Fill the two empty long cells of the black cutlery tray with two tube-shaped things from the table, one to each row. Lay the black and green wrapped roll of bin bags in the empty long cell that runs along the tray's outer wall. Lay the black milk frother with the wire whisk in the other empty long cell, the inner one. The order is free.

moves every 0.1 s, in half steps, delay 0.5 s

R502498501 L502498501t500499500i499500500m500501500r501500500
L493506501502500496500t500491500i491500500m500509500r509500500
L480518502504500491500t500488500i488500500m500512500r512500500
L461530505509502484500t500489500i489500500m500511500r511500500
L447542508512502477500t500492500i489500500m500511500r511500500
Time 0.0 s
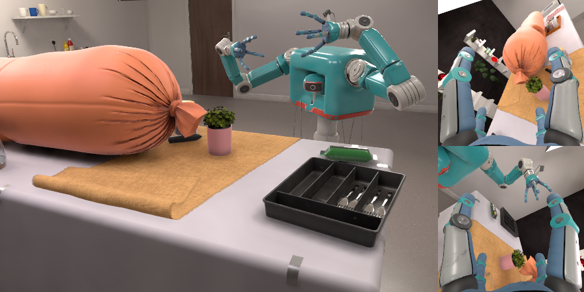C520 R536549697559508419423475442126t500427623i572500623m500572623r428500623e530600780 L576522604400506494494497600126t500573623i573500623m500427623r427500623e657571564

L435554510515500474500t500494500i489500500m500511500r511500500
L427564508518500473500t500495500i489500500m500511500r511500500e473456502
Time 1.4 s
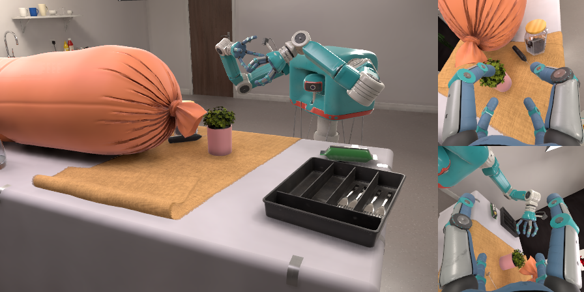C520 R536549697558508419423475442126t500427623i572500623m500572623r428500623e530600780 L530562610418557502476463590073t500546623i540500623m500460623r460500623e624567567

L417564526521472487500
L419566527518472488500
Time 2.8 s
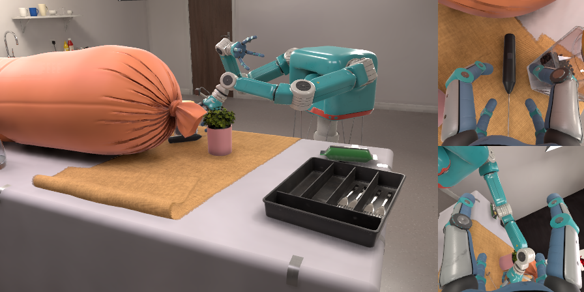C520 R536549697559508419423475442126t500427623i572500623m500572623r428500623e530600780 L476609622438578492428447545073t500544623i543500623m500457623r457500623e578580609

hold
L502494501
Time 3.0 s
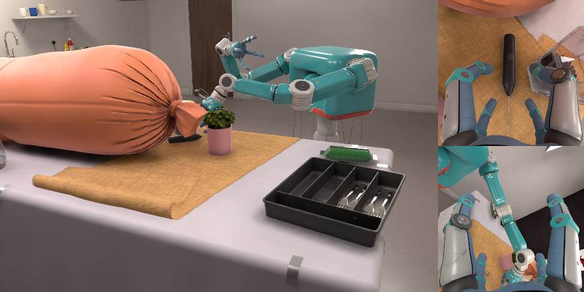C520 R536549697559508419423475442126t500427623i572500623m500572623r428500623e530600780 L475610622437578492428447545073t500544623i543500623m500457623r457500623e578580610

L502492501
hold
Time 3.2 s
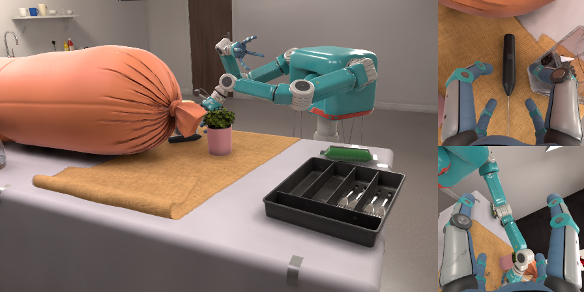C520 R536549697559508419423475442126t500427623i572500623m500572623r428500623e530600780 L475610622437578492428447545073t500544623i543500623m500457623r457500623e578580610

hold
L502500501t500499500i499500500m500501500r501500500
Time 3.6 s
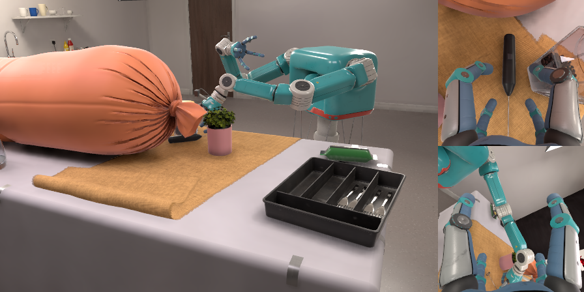C520 R536549697559508419423475442126t500427623i572500623m500572623r428500623e530600780 L475610622437578492428447545073t500544623i543500623m500457623r457500623e578580610

L482528497t500495500i495500500m500505500r505500500
L482528497t500495500i495500500m500505500r505500500
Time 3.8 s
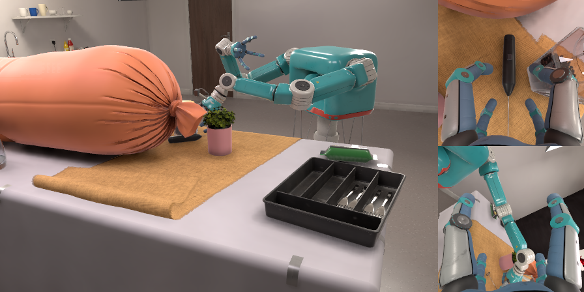C520 R536549697559508419423475442126t500427623i572500623m500572623r428500623e530600780 L475609622437578492428447545073t500544623i543500623m500457623r457500623e578580610

L483526495t500495500i495500500m500505500r505500500
L484522497t500495500i496500500m500504500r504500500
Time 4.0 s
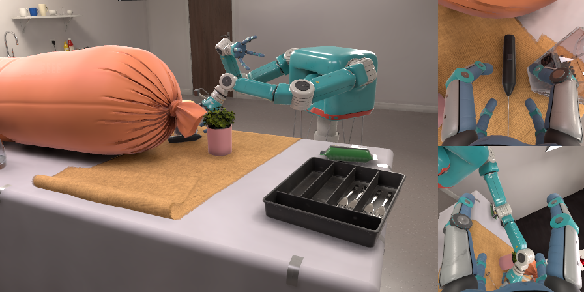C520 R536549697559508419423475442126t500427623i572500623m500572623r428500623e530600780 L475610622437577492428447545073t500543623i543500623m500457623r457500623e578580610

L485518500t500495500i496500500m500504500r504500500
L487516499t500495500i496500500m500504500r504500500
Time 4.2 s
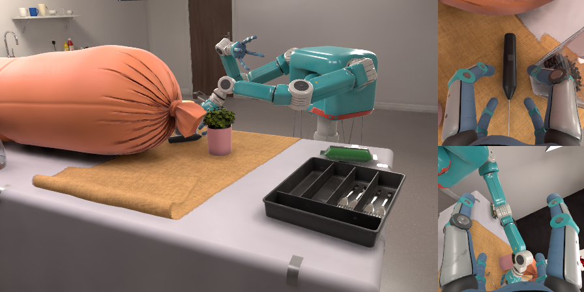C520 R536549697559508419423475442126t500427623i572500623m500572623r428500623e530600780 L473613622438578493428447544066t500540623i539500623m500461623r461500623e577580611

L490512498t500495500i496500500m500504500r504500500
L492510499t500495500i496500501m500504501r504500501
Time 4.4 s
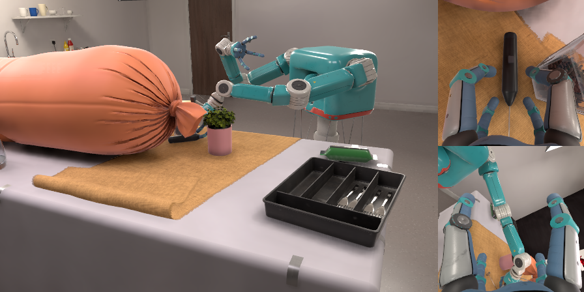C520 R536549697559508419423475442126t500427623i572500623m500572623r428500623e530600780 L471617621438578493428447544060t500537623i537500623m500463623r463500623e576580615

L494510500t500495500i496500500m500503501r504500500
Lt500495500i495500500m500503501r505500500
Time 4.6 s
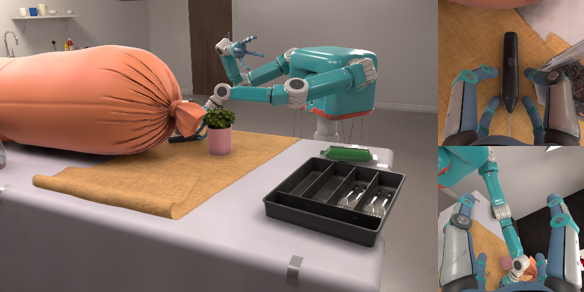C520 R536549697559508419423475442126t500427623i572500623m500572623r428500623e530600780 L469619621438578493428447544055t500534623i535500623m500465623r465500623e575580618

Lt500495500i495500500m500498501r501500500
L499506502t500495500i495500500
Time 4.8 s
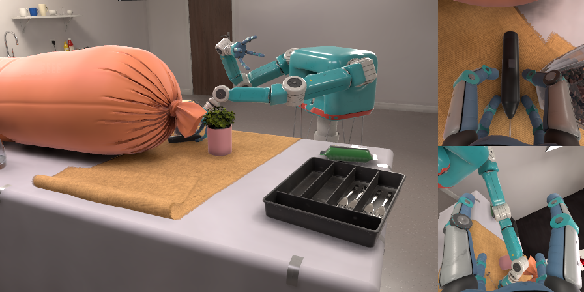C520 R536549697559508419423475442126t500427623i572500623m500572623r428500623e530600780 L467621620438578493428447545049t500531623i532500623m500468622r468500623e573579622

Lt500495500i495500500
Lt500497500i495500500
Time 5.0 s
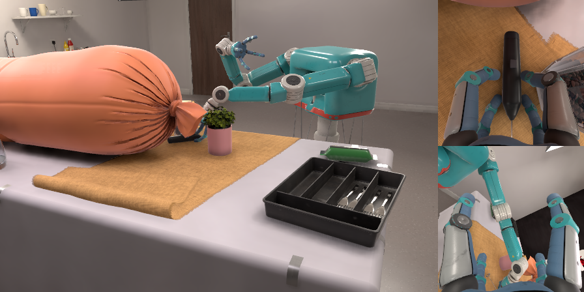C520 R537549697559508419423475442126t500427623i572500623m500572623r428500623e531600780 L467621620438578492428447545043t500527623i530500623m500471622r470500623e572577625

Lt500501500i495500500
Li495500500
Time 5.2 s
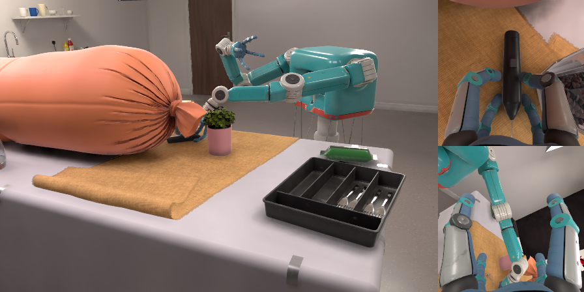C520 R537549697559508419423475442126t500427623i572500623m500572623r428500623e531600780 L466622620438578492428447545038t500524623i527500623m500473622r471500623e572576627

Li495500500
Lt500496498i496500498m500501500r505500498
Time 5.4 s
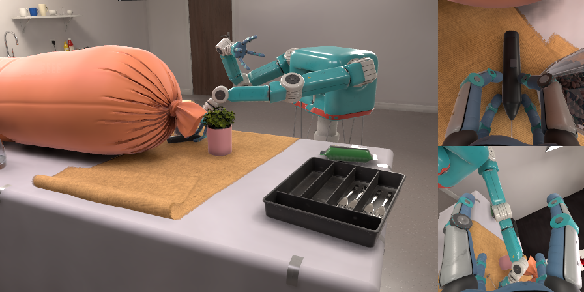C520 R537549697559508419423475442126t500427623i572500623m500572623r428500623e531600780 L466622620438578492428447545037t500522623i525500623m500472622r471500623e572576627

Lt500492497i491500496m500507499r510500497
L504504502502504501500t500489496i486500493m500512497r515500495
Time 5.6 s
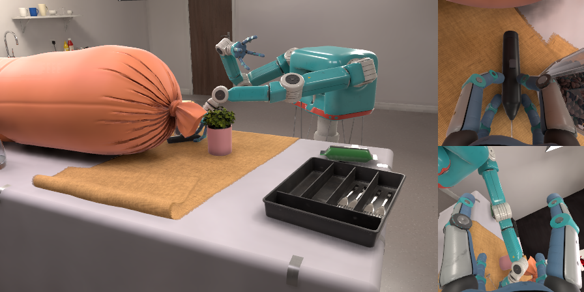C520 R537549697559508419423475442126t500427623i572500623m500572623r428500623e531600780 L466622620438578492428447545036t500521624i522500623m500472622r471500623e572576627

L514496502502506501500t500490496m500512497r515500495
L532492502500512500500m500512496
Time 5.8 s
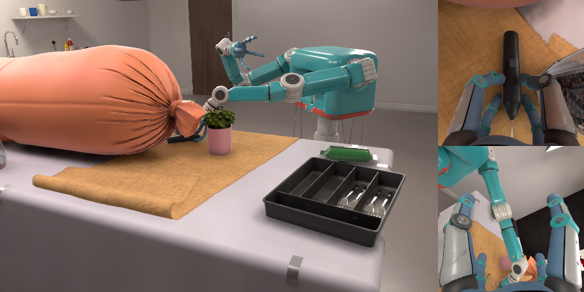C520 R537549697559508419423475442126t500427623i572500623m500572623r428500623e530600780 L466622620438578492428447545037t500522624i521500624m500472622r470500623e572576627

L550492504500518500500t500491496i487500494
L568494505500524500500
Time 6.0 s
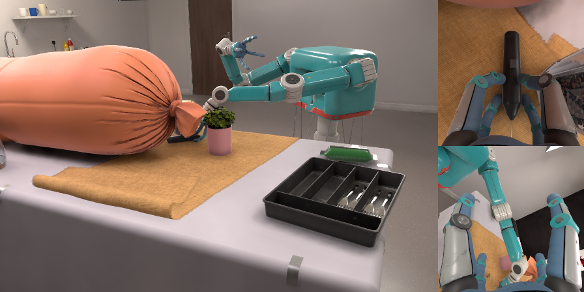C520 R537549697559508419423475442126t500427623i572500623m500572623r428500623e530600780 L466622620438578492428447545036t500521623i520500624m500472622r471500623e572576627

L579496507501530498500e561548417
L587498511501536498500e564544425
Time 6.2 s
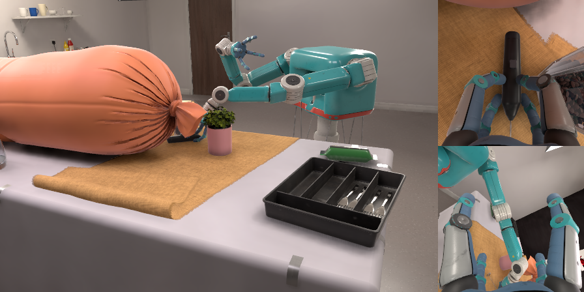C520 R536549697559507419423475442126t500427623i572500623m500572623r428500623e530600780 L467621620437578494429447546033t500519623i520500623m500473622r473500623e572577626

L590498512502538501500
L590496514502538501500
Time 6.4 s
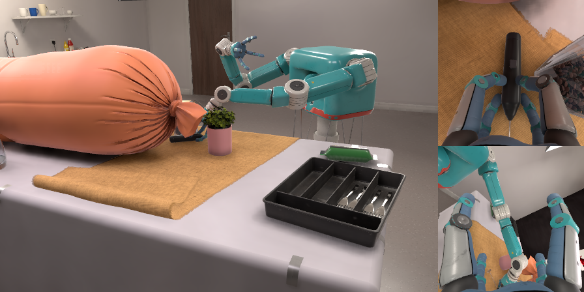C520 R536549697559507419423475442126t500427623i572500623m500572623r428500623e530600780 L470621621437578496431447549032t500518622i518500622m500472622r473500623e575581618

L584496516501538498500
L577496517501534498500
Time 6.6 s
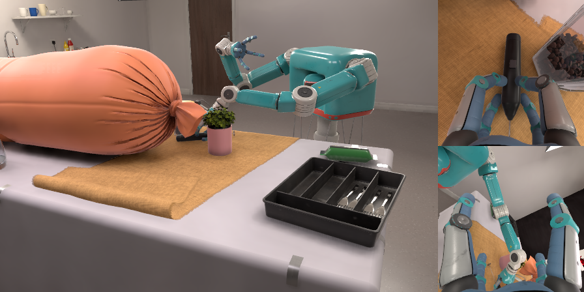C520 R536549697559508419423475442126t500427623i572500623m500572623r428500623e530600780 L478621621437578502436447556031t500517622i517500622m500472622r473500623e581585607

L569498516501530498500
L562498513501524498500
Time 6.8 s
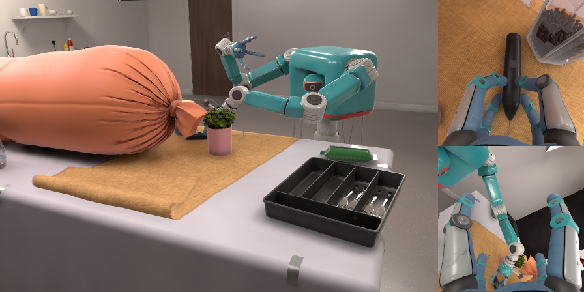C520 R536549697559507419423475442126t500427623i572500623m500572623r428500623e530600780 L487621623438578511445447564031t500517622i517500622m500472622r473500623e587591599

L552500511500520500500
L542502509500516500500
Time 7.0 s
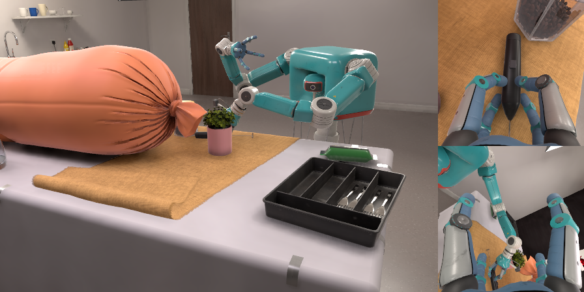C520 R536549697559508419423475442126t500427623i572500623m500572623r428500623e530600780 L497621624440577520455446571031t500517622i517500622m500472622r473500623e595593592

L534504508501514498500
L524506506501510498500
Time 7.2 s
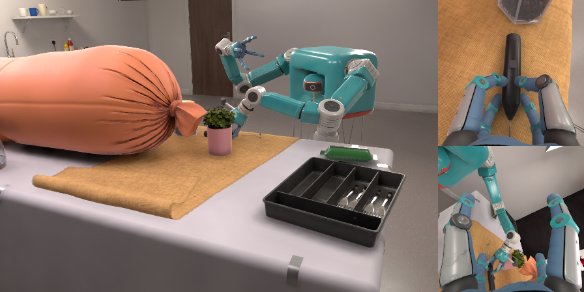C520 R536549697559507419423475442126t500427623i572500623m500572623r428500623e530600780 L505621626443578527463447576031t500517622i516500622m500473622r473500623e601595587

hold
hold
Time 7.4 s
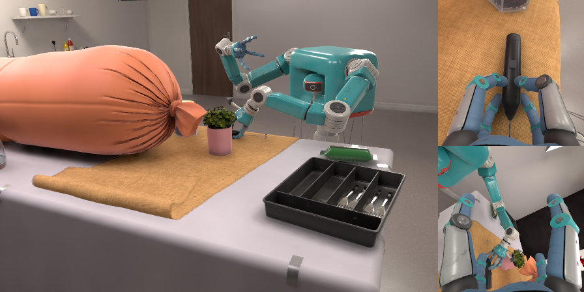C520 R536549697559508419423475442126t500427623i572500623m500572623r428500623e530600780 L512621627445578532470447579031t500517622i516500622m500473622r473500623e605595584

L502504501
hold
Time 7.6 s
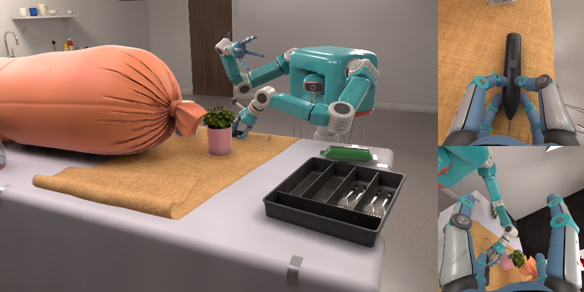C520 R536549697559508419423475442126t500427623i572500623m500572623r428500623e530600780 L516621628447577535475447581031t500517621i516500622m500473622r473500623e608596582

Lt500496499i494500498m500507498r508500498
L502502501t500499500i499500500m500501500r501500500
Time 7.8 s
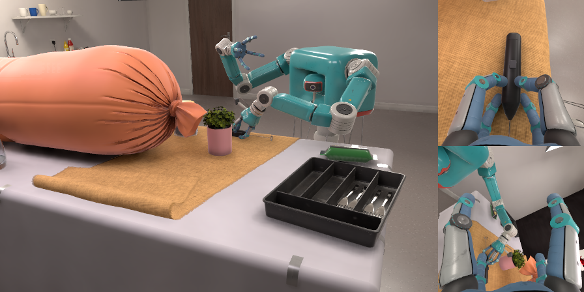C520 R536549697559508419423475442126t500427623i572500623m500572623r428500623e530600780 L518621629448577537478446581030t500517621i516500622m500473622r473500623e610596581

L502500501t500501500i501500500m500499500r499500500
L500498500t500503500i503500500m500497500r498500500
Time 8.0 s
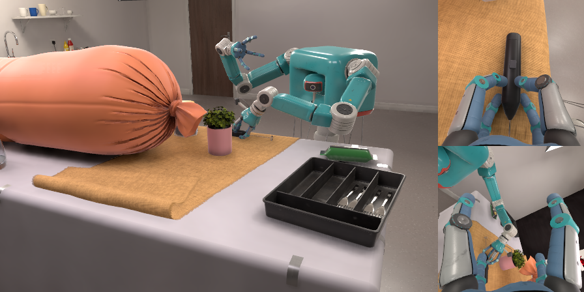C520 R536549697559508419423475442126t500427623i572500623m500572623r428500623e530600780 L518621629448577537478446581030t500517621i516500622m500473622r473500623e610596580

L500494500t500504500i504500500m500496500r497500500
L500490500t500511501i511500501m500493500r493500500
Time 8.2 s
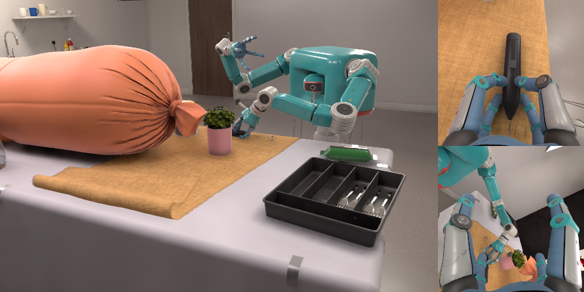C520 R536549697559508419423475442126t500427623i572500623m500572623r428500623e530600780 L518621629448577537478446581031t500517622i516500622m500473622r473500623e610596580

L500488500498500499500t500519501i520500501m500484500r484500500
L499486502493500497500t500520501i522500501m500484500r484500500
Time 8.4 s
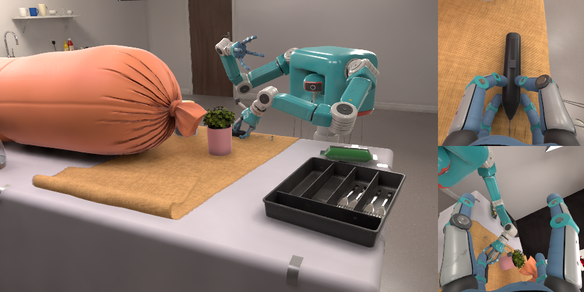C520 R536549697559508419423475442126t500427623i572500623m500572623r428500623e530600780 L518621629448577537478446581032t500517622i517500622m500472623r472500623e610596580

L498486504488498493500t500514500m500490500r490500499
L498484506484500491500t500507500m500498500r498500499
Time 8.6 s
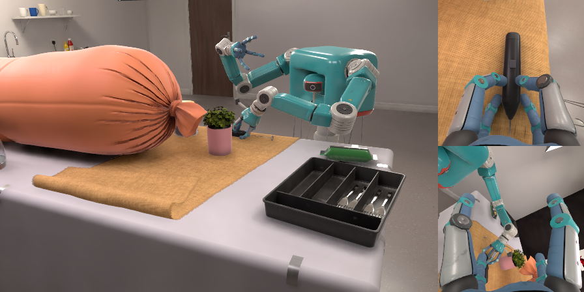C520 R536549697559508419423475442126t500427623i572500623m500572623r428500623e530600780 L518621629449578537477446581035t500519622i518500622m500470623r471500623e610596580

L497484507481500488500t500503500i504500500r501500500
L497486507477500484500i502500500m500502500
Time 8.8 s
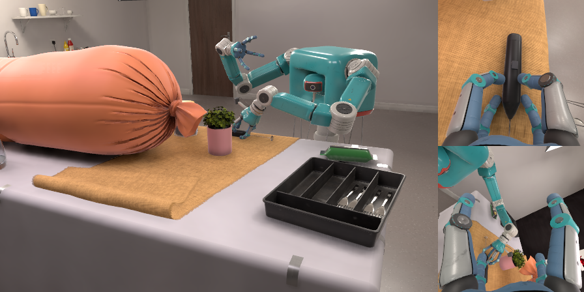C520 R536549697559508419423475442126t500427623i572500623m500572623r428500623e530600780 L518620629449578537477447581046t500525623i524500622m500466623r467500623e610596580

L496486509473500482500
L496488509472500484500
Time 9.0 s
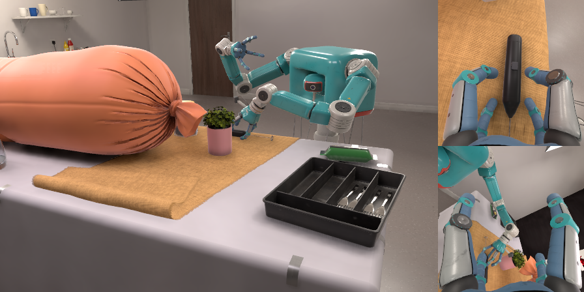C520 R536549697559508419423475442126t500427623i572500623m500572623r428500623e530600780 L518619629450580534476450583069t500539623i537500623m500456623r457500624e609594581

L497490507474500485500
L498494504478500484500
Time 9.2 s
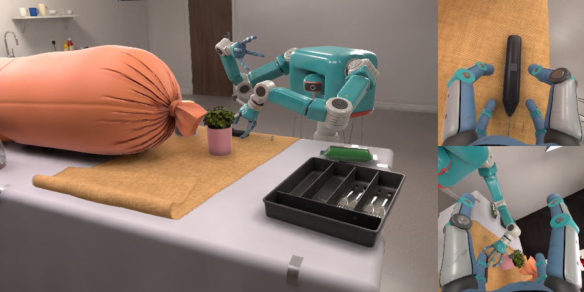C520 R536549697559508419423475442126t500427623i572500623m500572623r428500623e530600780 L517618629453584529474456586074t500542623i542500623m500455623r456500623e606592581

L500494504481500488500
L500496504484500491500
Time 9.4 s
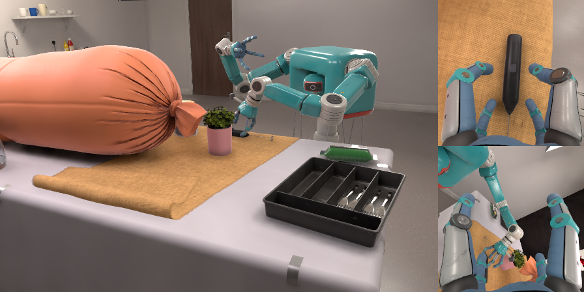C520 R536549697559508419423475442126t500427623i572500623m500572623r428500623e530600780 L517617630459589521471466590074t500543623i543500623m500456623r456500623e601588583

L500496504490500493500
hold
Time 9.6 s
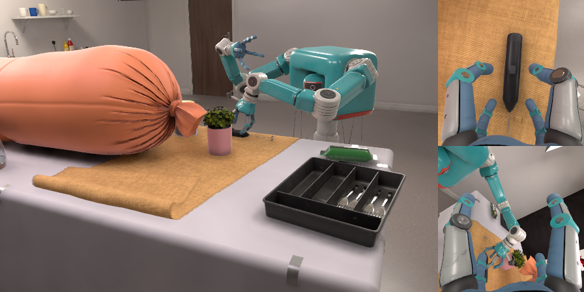C520 R536549697559508419423475442126t500427623i572500623m500572623r428500623e530600780 L517616631465593511469477592074t500543623i543500623m500456623r456500623e596584586

hold
hold
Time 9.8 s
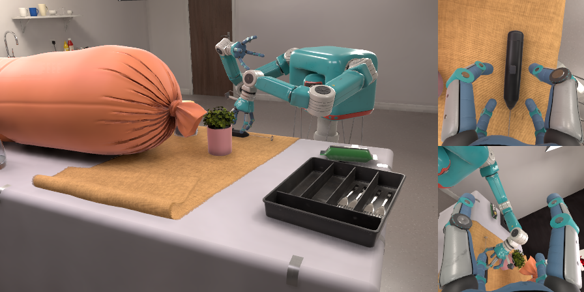C520 R536549697559508419423475442126t500427623i572500623m500572623r428500623e530600780 L516616631470595504468486594074t500543623i543500623m500456623r456500623e592581589

hold
L497512503500504500500t500497500i497500500m500503500r503500500
